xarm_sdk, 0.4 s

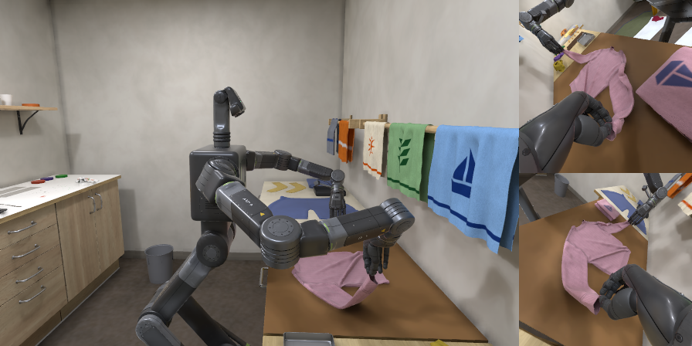R 484 -290 940, 0 -6 -100, -4 100 -6, 0, tips 16 45 121, 20 59 124, 4 59 124, -13 57 121, -27 59 110. L 476 306 888, 0 2 -100, 18 98 2, 0, tips 15 -44 122, 21 -56 124, 4 -55 124, -12 -52 121, -28 -55 109. Base. Camera 209 -1154 1390, -6 98 -18, 100 6 -1
right.set_servo_cartesian([484.4, -290.3, 940.4, -176.5, -0.2, -177.6])
right.set_gripper_position(0)
right.move_thumb(15.7, 45.1, 120.6)
right.move_index(20.4, 59.0, 123.7)
right.move_middle(4.1, 58.6, 123.6)
right.move_ring(-12.8, 57.2, 121.2)
right.move_little(-27.4, 58.9, 109.6)
left.set_servo_cartesian([476.3, 305.8, 888.4, 178.9, 0.0, 169.7])
left.set_gripper_position(0)
left.move_thumb(14.6, -43.6, 121.8)
left.move_index(21.1, -56.2, 124.4)
left.move_middle(3.8, -54.8, 123.9)
left.move_ring(-12.2, -52.3, 121.5)
left.move_little(-28.0, -54.9, 109.1)
base.move(0.0, 0.0, 0.0)

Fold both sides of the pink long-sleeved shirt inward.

right.set_servo_cartesian([493.4, -234.9, 959.9, -173.6, -0.2, -187.2])
right.set_gripper_position(2)
right.move_thumb(16.3, 47.5, 119.7)
right.move_index(20.2, 56.4, 122.8)
right.move_middle(4.1, 58.5, 123.6)
right.move_little(-27.3, 58.9, 109.6)
left.set_servo_cartesian([479.7, 282.7, 916.8, 177.9, -0.1, 174.6])
left.move_thumb(16.7, -49.6, 119.8)
left.move_index(20.6, -50.6, 122.3)
left.move_middle(3.8, -55.1, 123.7)
left.move_ring(-12.2, -52.1, 121.5)
left.move_little(-28.0, -53.9, 109.1)
base.move(-0.1, 0.0, 0.0)
